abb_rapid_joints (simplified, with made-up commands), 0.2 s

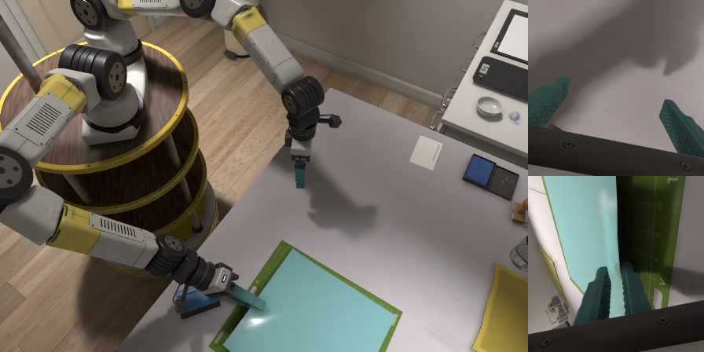R joints -66 -66 -130 111 -26 -20 -139, 381 -703 776, 71 -41 -57, -50 28 -82, 16. L joints -36 75 30 50 139 -66 43, 579 -376 853, 8 -4 -100, -37 -93 1, 110. Camera 351 -961 1699, 11 56 -82, 98 -20 -1
T_ROB_R: MoveAbsJ [-66.2,-65.7,-129.9,111.0,-26.2,-19.6,-138.7], v10, fine, tool0;
T_ROB_R: g_MoveTo 15.6;
T_ROB_L: MoveAbsJ [-35.7,74.5,29.9,50.0,139.1,-66.0,42.7], v10, fine, tool0;
T_ROB_L: g_MoveTo 110.0;

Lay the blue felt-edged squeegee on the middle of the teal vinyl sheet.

T_ROB_R: MoveAbsJ [-63.6,-65.2,-129.4,113.4,-27.4,-20.0,-138.7], v100, fine, tool0;
